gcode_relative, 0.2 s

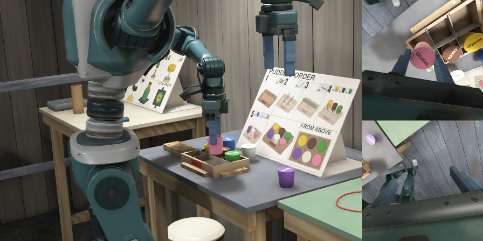R 340 -339 1174, 0 0 -100, 0 -100 0, 110. L 306 104 910, 0 -1 -100, 46 89 -1, 49. Base. Camera -132 -1571 1367, 19 96 -22, 98 -21 -6

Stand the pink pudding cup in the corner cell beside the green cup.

T2 G91 G1 X0.6 Y-0.2 Z-21.3 A0.5 B-0.1 C0.0 S45.0
